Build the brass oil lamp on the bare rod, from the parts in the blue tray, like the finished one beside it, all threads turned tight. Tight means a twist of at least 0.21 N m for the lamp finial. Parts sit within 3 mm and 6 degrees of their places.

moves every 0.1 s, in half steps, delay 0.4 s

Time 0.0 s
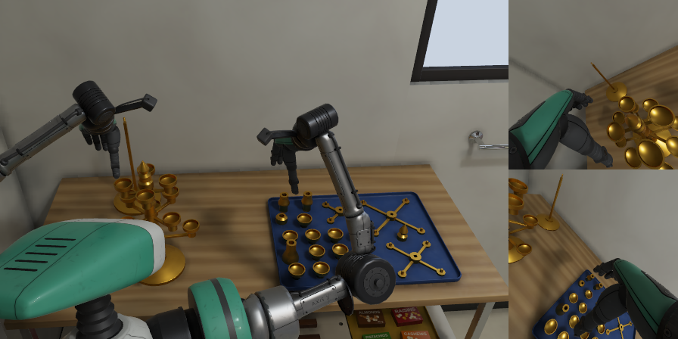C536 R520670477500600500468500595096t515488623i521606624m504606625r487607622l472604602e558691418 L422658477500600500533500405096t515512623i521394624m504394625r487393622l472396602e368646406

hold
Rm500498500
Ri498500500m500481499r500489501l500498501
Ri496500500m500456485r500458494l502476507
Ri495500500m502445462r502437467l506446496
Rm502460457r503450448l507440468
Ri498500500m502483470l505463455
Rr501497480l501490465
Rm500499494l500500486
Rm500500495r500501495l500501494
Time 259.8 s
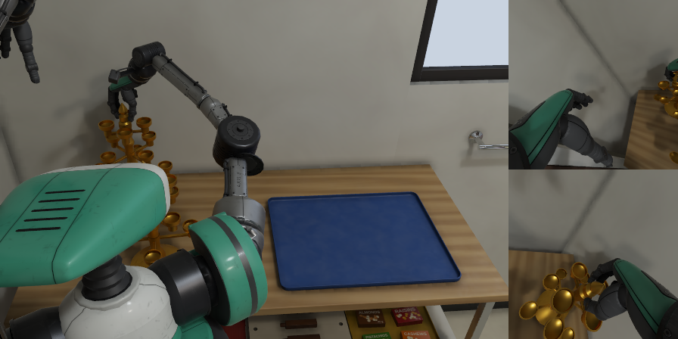C536 R417668545500600499419501558025t515530624i524572625m506568625r490540566l479539559e491649476 L390597465491599508575512435096t515512623i521394624m504394625r487393622l472396602e385610388

R497496495502610499500r500500497l500500498e438466486
R497496497501608498500t502510497l500500498
R499496498501600498500r500501497l500501498
R499498496502572499500t500506498i499495499m500497499
R501496496502536499500m500498499l500501499
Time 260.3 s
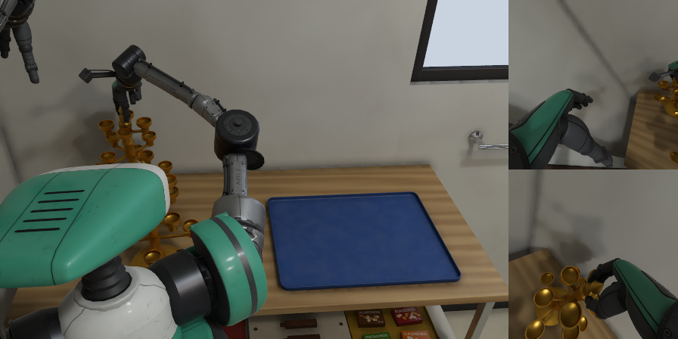C536 R416668544500600498471501596020t515534623i524571625m506567625r490540560l479540555e491643474 L390597464491599508575512435096t515512623i521394624m504394625r487393622l472396602e385609388

Rr499501499l500501499
Rt500507498i499494499m500497499
R502498499500498500500t500509497m500497499
R499498502500490500500t500504499i499497500m500499500
R497496503500478500500t499500500i500501500m500501500r501500500
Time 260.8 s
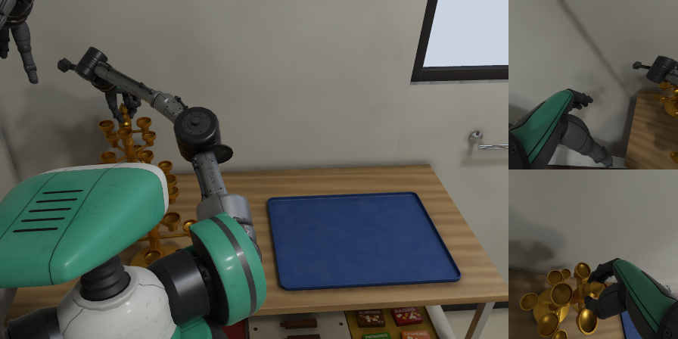C536 R415668543500600499540501592020t516533623i524571625m506566625r490541557l479540552e472640471 L389597464491599508575512435096t515512623i521394624m504394625r487393622l472396602e385609388

R497496503500450500500t500499500m500502500e554496508
R499498502499414502500t500499500i500502500m500503500
R502500501499390502500t500499500i500503500
R502500501499382502500t498497500i499500500m500501500r500499502l500499502e585528516
R502500501499382502500t498497501i500493500m500501501r499499510l501498508
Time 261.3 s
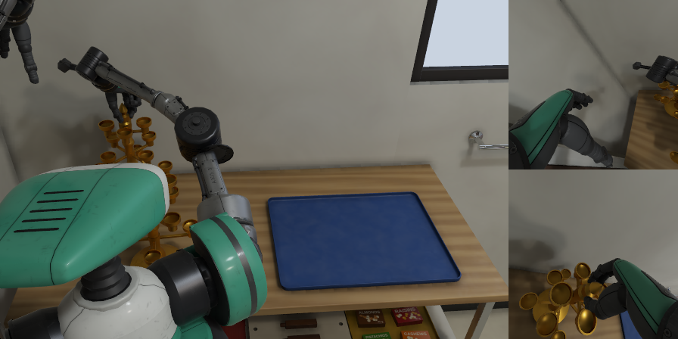C536 R415668544500600499536501593022t516532624i524571625m506566625r490542556l478541551e473640471 L389597464491599508575512435096t515512623i521394624m504394625r487393622l472396602e385609388

R500498500499386502500t499499500i500497500
R500500500501404502500t500507499m500497500r500500505l500499504
R500500500501436504500t501514497i499496499m500493498r500501498l500501498
R500498500499486502500t501516495i499495498m500492497r500500497l501500497
R499498498500542500500t500511497i500497499m500495498r500500497l501501497e514486495
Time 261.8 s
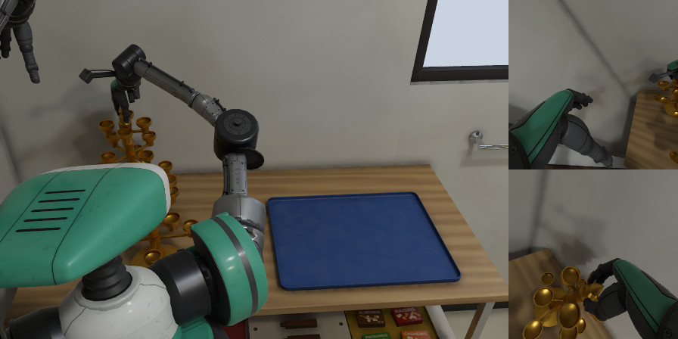C536 R416668544501600499449501586027t515528624i523571625m506569625r490540560l479540554e492645475 L390597464491599508575512435096t515512623i521394624m504394625r487393622l472396602e385609388

R497498497500584500500t500509497i500497499m500494498r500500497l501501498
R499498498500604500500t501511497m500493498l500500498
R498498499500610500500t501512496i499495499r500500497l500500498e466464487
R498498499500612500500t501514496m500491497l500500498
R498498499500608500500r500501497l500501498
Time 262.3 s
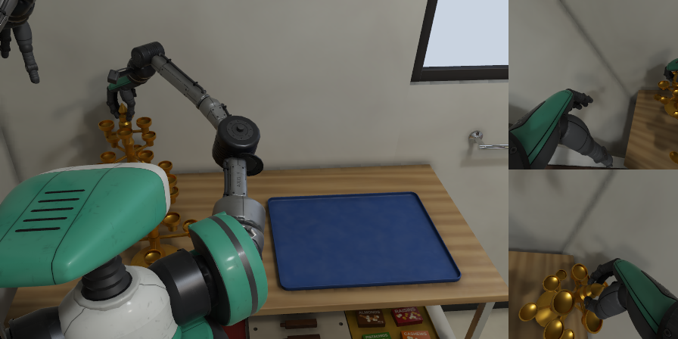C536 R416668544500600500423500563021t515533623i523568624m506568625r490541563l479539556e493648476 L390597464491599508575512435096t515512623i521394624m504394625r487393622l472396602e385609388

R498498499501602498500t501511497m500493498e395484476
R500498500501570498500t500506498i500498499m500497499r500500499
R502498501500522500500t500500499i500501500m500501500r500499501l500499501
R504498501500466500500t500499500
R506498500500420500500t500499500i500502500m500502500r500500501
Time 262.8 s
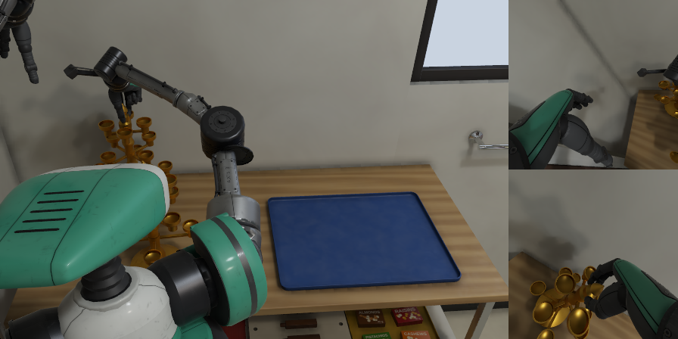C536 R415668544499600499507501600020t515533624i524568625m506567625r490541558l479540552e483641473 L389597464491599508575512435096t515512623i521394624m504394625r487393622l472396602e385609388

R504498499499392502500t500499500i500503500m500502500e602516521
R502500499499382502500t499499500m500502500
R501500498499380502500t499498501i500496501m500496500r500500507l501499507
R500500500499384502500i500491501
R499498502501400502500t500501500i500499500m501500500l500500505e496522507
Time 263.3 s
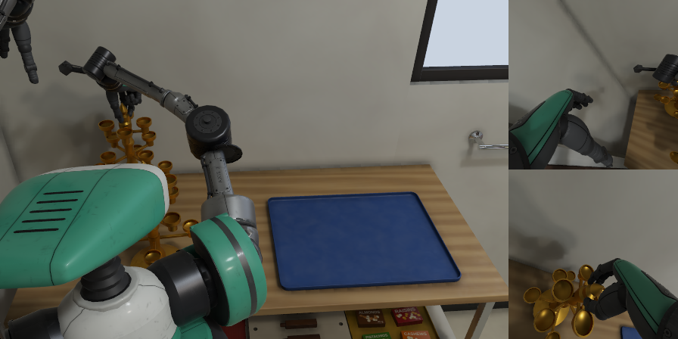C536 R415668544500600500511500599024t516530624i524569625m506569625r490540559l478540553e481640472 L389597464491599508575512435096t515512623i521394624m504394625r487393622l472396602e385610388

R498498499501430502500t501508498i499499499m500498499r499500500l500501500
R499496496501478502500t501514496i499497498m500496498r500500497l500500497
R499496496499536502500t501515495i499495498m500494497r500500497l501500497
R499496496499580502500t501515496i499494499m500492498r500500497
R499496498500602500500i499494499m500492498r500500497l501501498
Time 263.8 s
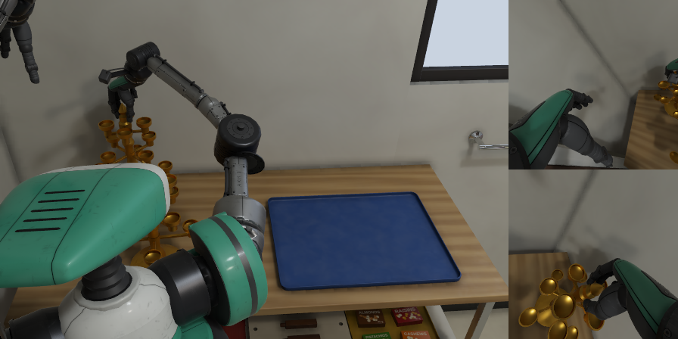C536 R416668545501600499423501564025t515528625i524568626m506568625r490541565l479539559e492647476 L390597465491599508575512435096t515512623i521394624m504394625r487393622l472396602e385609388

R497496497500610500500t502513496l500500498e469460486
R496498499501612498500i499493498m499491497r500500497l500500498
R498498499502608499500l500500498
R498498499500602500500r500501497l500501498
R500496500500580500500
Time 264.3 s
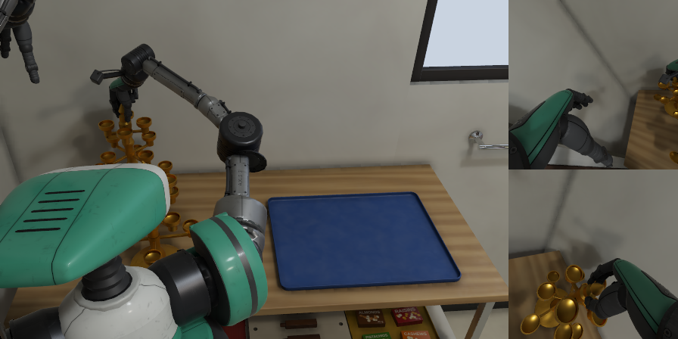C536 R416668544500600499440500580020t515533623i524568625m506568625r490540562l479539556e493645475 L390597464491599508575512435096t515512623i521394624m504394625r487393622l472396602e385610388

R501496498501544498500t502512496i499496499m500495498l500501498
Rr499501499
Rl500501499
Rt501512497i499495499r499501499
R502496499500494500500t500506498i500497499m500497499
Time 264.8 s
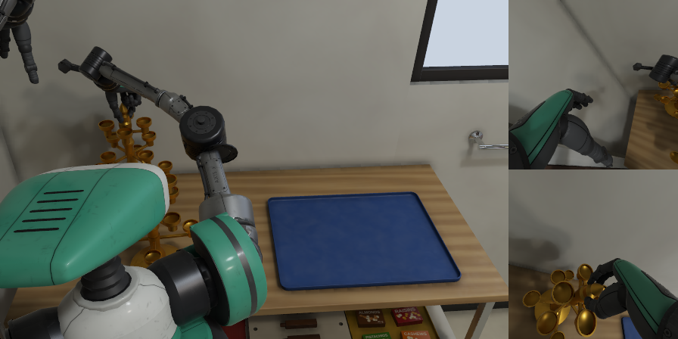C536 R415668544499600499535501594020t515532624i524567625m505566625r490541558l479540553e473640471 L389597464491599508575512435096t515512623i521394624m504394625r487393622l472396602e385609388

R502496499500484500500t500501500i500499500m500499500r501500500
R502498501499458502500t500499500i500501500m500501500l500499500e556492508
R502498501499422502500t499499500i500502500m500502500
R504498499500394500500t499498500i500502500m500503500
R504498499500382500500t499498500i500503500m500503500
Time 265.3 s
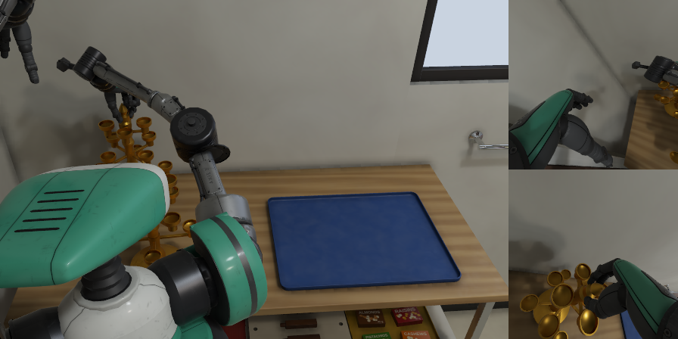C536 R415668544500600500540500592020t516532624i524568625m505567625r490542556l478541551e471640470 L389597464491599508575512435096t515512623i521394624m504394625r487393622l472396602e385609388

R502500501499382502500t499499500i500497500m501496500r499498510l501499508
R500502500499384502500e530532510
R500500500501398502500t500499500m501498500
R498500499501430502500t500502499i499500500l500500502
R497500497499474502500t501509498i499497499m500497498r500501498l500500499
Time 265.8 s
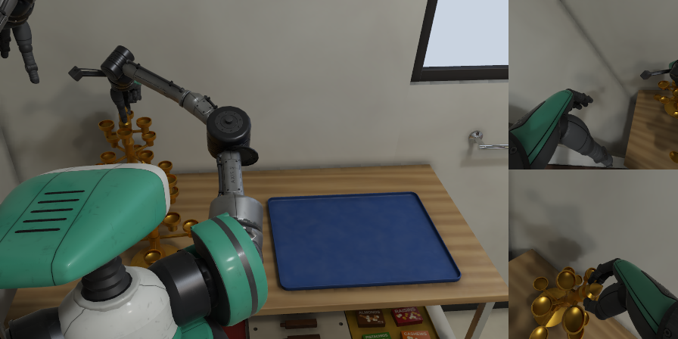C536 R416668544501600500471500596027t516529624i524571625m505570625r491542556l478540551e490642474 L390597464491599508575512435096t515512623i521394624m504394625r487393622l472396602e385609388

R499498496499532502500t501515496i499494499m500493498r500500497l500500497
R499498496500576500500t501511497i500496499m500494498l501500497
R499498496500600500500t502510497r500500497
R497498497500610500500t502511497i499495499m499492497r500500497l501501498e471460486
R497498497500614500500t502512497i499494499m499491497l501501498
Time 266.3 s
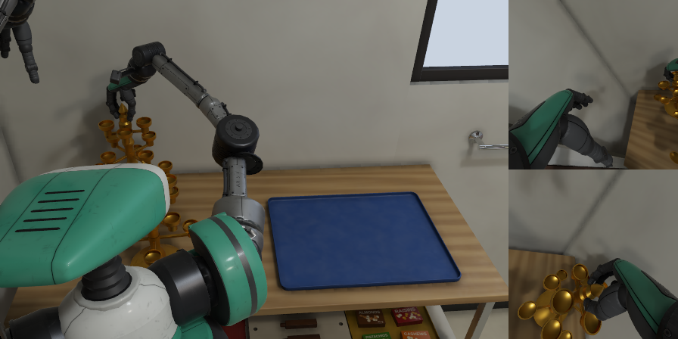C536 R416668545500600501416499554023t515530624i523569625m506568625r490540566l478539559e491648476 L390597464491599508575512435096t515512623i521394624m504394625r487393622l472396602e385610388

R498498499500610500500t502513496r500500497l500500498
R498498499500604500500t502514496i499492498m500491497l500500498
R498498499501582498500t501508498i499496499m500495499r500500499l500500499
R501498498501534498500t500502500i500499500m500499500r500500501l500500501
R502498499501478498500t500499500i500501500m500501500e525490500
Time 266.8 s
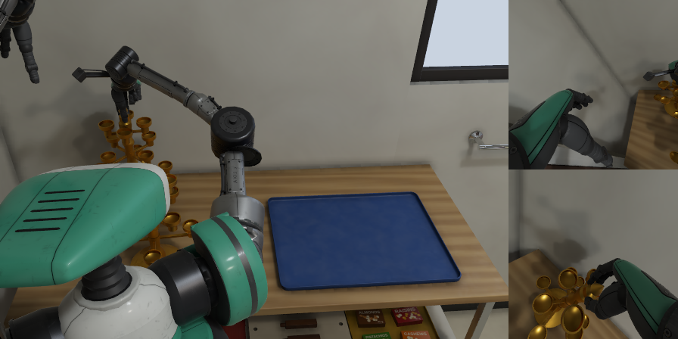C536 R415668544499600500483500599020t515532624i524568625m506567625r490540561l479540555e488641473 L390597464491599508575512435096t515512623i521394624m504394625r487393622l472396602e385609388

R504498499500428500500i500502500m500502500
R504498499500396500500t500499500i500503500m500503500
R502498499499384502500t500498500i500503500m500503500
R502500501500382500500i500496500m501500500r500500505l500499505
R501500502501384502500i500496500m501500500e534536513
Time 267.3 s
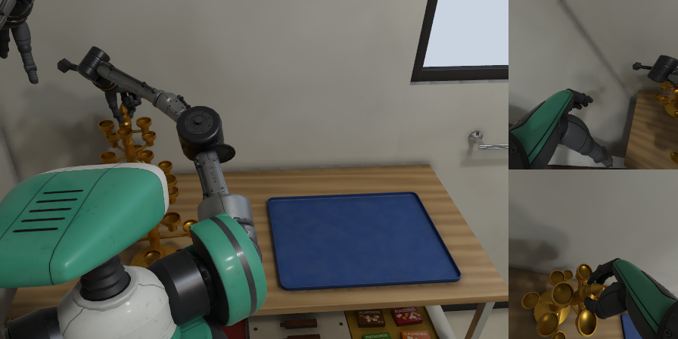C536 R415668544500600500529500596022t515531624i524569625m506568625r490540560l478540554e476639471 L389597464491599508575512435096t515512623i521394624m504394625r487393622l472396602e385609388

R501498502501396502500t500499500i500496500
R502498501501428502500t500503500i499499500m500498500
Rt501509498i499496499m500495499r500501498l501500499
R500498500499526502500t501515495i499494498m499492497r500500497l501501497
R499498498498574499500t501514495i499493498r500500497
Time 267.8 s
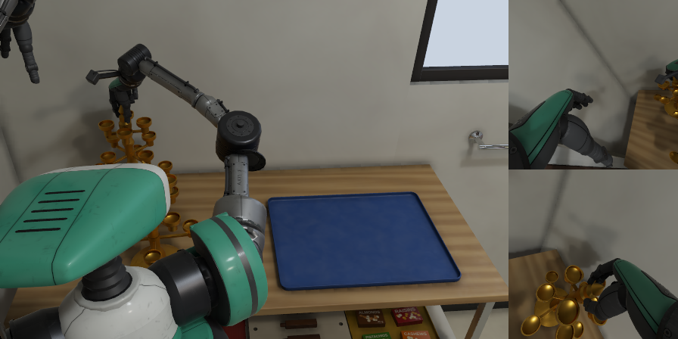C536 R416668544501600500437500577026t515529624i524569625m506570625r490540565l478539558e493646475 L390597464491599508575512435096t515512623i521394624m504394625r487393622l472396602e385609388

R499498498500600500500t501514496i499493499m500492498r500500497l501500497e501462488
R499498498500608500500r500500497l500500498
R498498499500612500500i499493498r500500497l500500498
R500498500500610500500m500492497r500500497l500501498
R500498500500604500500
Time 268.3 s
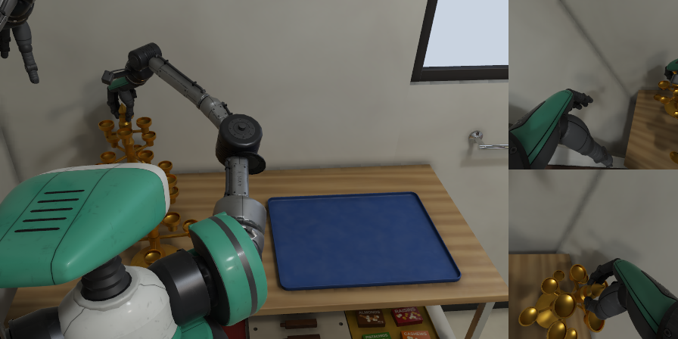C536 R416668544499600500425500566020t515532623i524567625m506568625r490540563l479540557e494647476 L390597464491599508575512435096t515512623i521394624m504394625r487393622l472396602e385609388

R501498498500588500500r500501498l500501498e403490477
R502496499501550498500
R503496497501518498500
R505498497500502500500r500501499l500501499
hold
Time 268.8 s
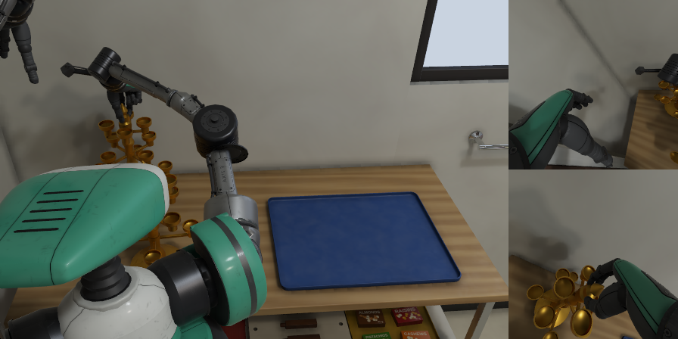C536 R415668544499600500519500598020t516532624i524567625m507568625r490540559l479540553e479640472 L389597464491599508575512435096t515512623i521394624m504394625r487393622l472396602e385609388

hold
R502498499500486500500t500509497i499495499m500496499
R504498499500468500500t500502500i500499500m500499500
R504498499500434500500t500499500i500501500m500501500
R504500499498402501500t499499500i500501500m500501500
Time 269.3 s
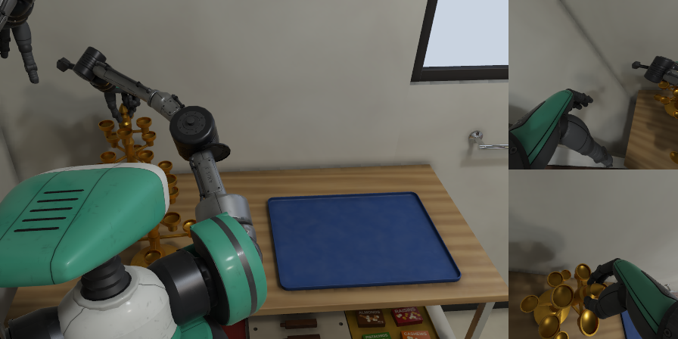C536 R415668544500600500541500591020t516532624i524567625m507568625r490542557l478542552e471639470 L389597464491599508575512435096t515512623i521394624m504394625r487393622l472396602e385609388

R504500499498384501500t499498500i500502500m500502500e599522518
R502498499499380502500t498501500i499499500m500499500r500499509l501497508
R499498498501380502500t499508498i499495499m500496499r500499508l501497507
R498496499501386502500t500515496i499491498m499493498r499500503l500499503
R500496500501414504500t501515495i499491498m499492497r500500497l500500498
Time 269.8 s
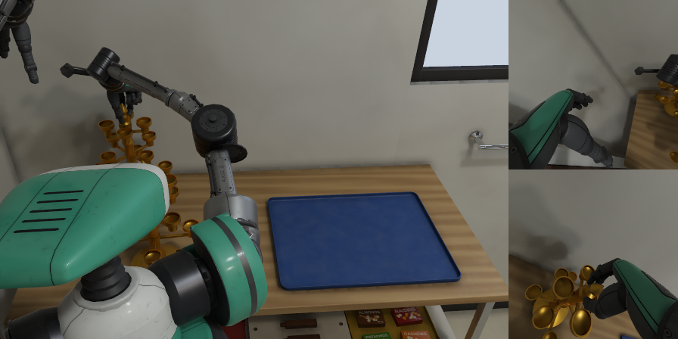C536 R415668544500600500501500600024t517530624i524569625m507569625r490542557l478542551e484640473 L390597464491599508575512435096t515512623i521394624m504394625r487393622l472396602e385609388

R499496498501452504500r500500497
R499496498501510502500t501512496i499494499m500494498r500500497l501501498e509492498
R497496495500562500500t501510497m501496499r500500497l501501498
R497496495500594500500t501513497m500495499l501501498
R497498497500606500500t502513496i499493498m500494498r500501497l500500498e483464487
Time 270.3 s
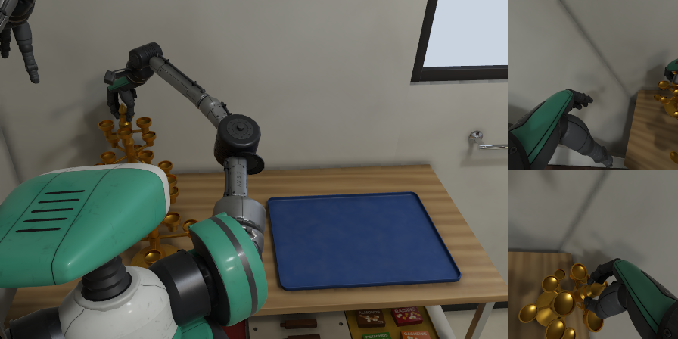C536 R416668544500600500419500558021t515532624i524568625m506568625r490541562l478540556e492648476 L390597464491599508575512435096t515512623i521394624m504394625r487393622l472396602e385610388

R496498499500612500500t503515495i499492498m500492497l500500498
R498498499502612499500l500501498
R498498499502606499500r499501499l500501499e410478481
R500496500502596499500t502512496i499494498m500494498
Rt500504499i500498500m500498500r500501500
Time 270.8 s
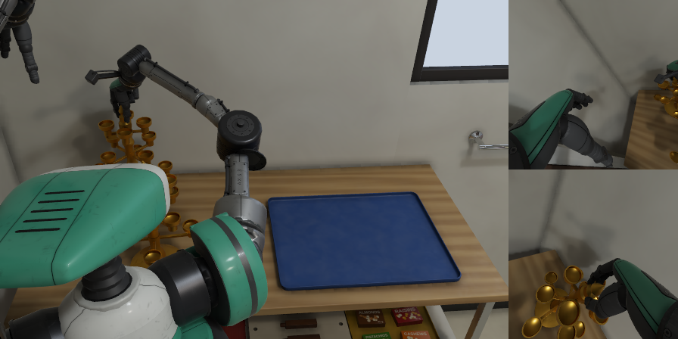C536 R415668544500600499456500590021t514533624i523568625m506569625r490541558l479540553e492643474 L390597464491599508575512435096t515512623i521394624m504394625r487393622l472396602e385609388

R502496501500502500500t499500500i500501500m500501500r501499500l500499501
R504496499500446500500t500499500i500501500m500501500
R504498499500406500500t500499500i500502500m500502500e597506517
R504500499500386500500t500498500i500502500m500503500
R502500499500382500500t500500501i499500500m500498500r499499509l501499507
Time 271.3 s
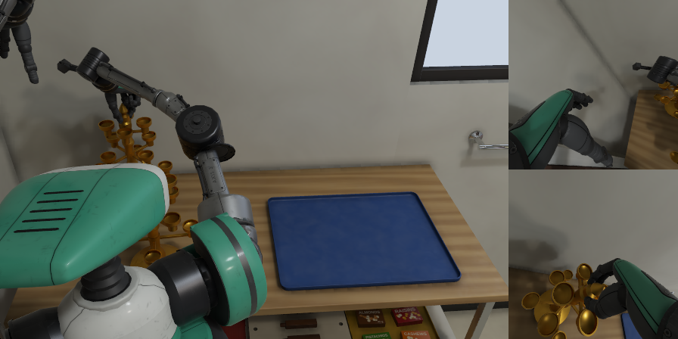C536 R415668544500600500536500593021t515532624i524569625m507568625r490542556l478541551e473639470 L389597464491599508575512435096t515512623i521394624m504394625r487393622l472396602e385609388

R500500500500382500500t500501500m500495500
R501498502499386502500i500499500e512530509
R500498500501412504500t501505498i500498499m500499499
R499498498501448502500t501510497i500495499m500497498r500501498l500500498
R499498496500504500500t501514496i500494499m500495498r500500497
